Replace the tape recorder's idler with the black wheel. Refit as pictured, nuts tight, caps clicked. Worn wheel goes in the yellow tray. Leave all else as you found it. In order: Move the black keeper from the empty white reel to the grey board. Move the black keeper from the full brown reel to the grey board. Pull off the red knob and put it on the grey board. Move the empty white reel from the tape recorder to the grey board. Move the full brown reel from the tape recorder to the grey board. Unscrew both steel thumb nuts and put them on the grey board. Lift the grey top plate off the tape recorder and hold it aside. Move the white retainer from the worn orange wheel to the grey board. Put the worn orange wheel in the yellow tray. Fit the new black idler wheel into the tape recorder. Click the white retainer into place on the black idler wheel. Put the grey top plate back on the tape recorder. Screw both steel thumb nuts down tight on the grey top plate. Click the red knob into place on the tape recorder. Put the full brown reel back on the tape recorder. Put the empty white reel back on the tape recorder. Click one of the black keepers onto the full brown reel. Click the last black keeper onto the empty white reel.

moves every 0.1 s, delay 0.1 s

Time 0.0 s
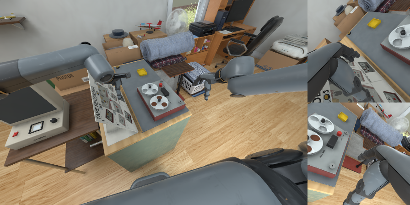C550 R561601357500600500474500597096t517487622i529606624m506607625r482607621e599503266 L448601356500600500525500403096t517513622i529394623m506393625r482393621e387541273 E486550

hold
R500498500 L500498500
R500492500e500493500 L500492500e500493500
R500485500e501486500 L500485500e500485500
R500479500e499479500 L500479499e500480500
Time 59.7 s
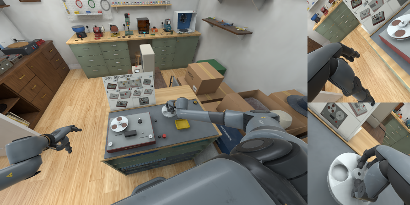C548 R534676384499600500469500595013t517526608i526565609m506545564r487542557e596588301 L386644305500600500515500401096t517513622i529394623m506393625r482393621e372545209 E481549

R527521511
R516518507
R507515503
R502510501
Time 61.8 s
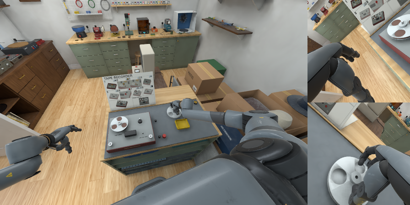C548 R538677386499600500469499595030t517515608i527577609m506545572r487540565e596586302 L386643305500600500515500401096t517513622i529394623m506393625r482393621e372545208 E481549

R457477484t500502500
R453481483
R452483483e487506508
R451485482e484508510
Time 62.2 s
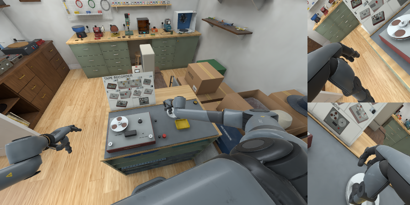C548 R519668379499600501470499595026t517517608i527575609m506544575r487540566e593588304 L386643305500600500515500401096t517513622i529394623m506393625r482393621e372545209 E481549

R452487482e481511510
R451488482e478513509
R451488482e474514510
R451490482e471514510
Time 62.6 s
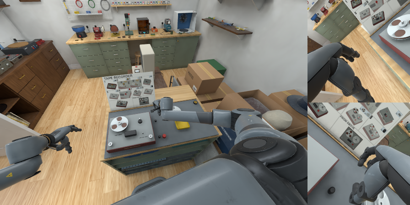C548 R497662371499600500470499595026t517517608i527575609m506544575r487540566e583594308 L386643305500600500515500401096t517513622i529394623m506393625r482393621e372545209 E481549

R451491482e468514509
R450492482e465513509
R450493482e463511508
R450493482e461510506
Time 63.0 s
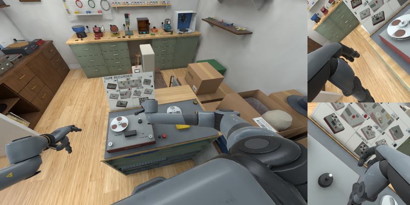C548 R476658362500600500470500595026t517517608i527575609m506544575r487540566e568600312 L386643305500600500515500401096t517513622i529394623m506393625r482393621e372545209 E481549

R450495481e459509505
R450496481e457507503
R451497482e456505501
R451500482e455503498
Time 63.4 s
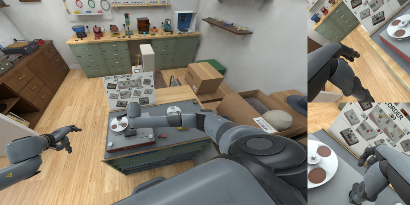C548 R454656354500600500470500595026t517517608i527575609m506544575r487540566e548603313 L386643305500600500515500401096t517513622i529394623m506393625r482393621e372545209 E481549

R454504483e457502495
R465508487e467501494
R478512491
R490508496
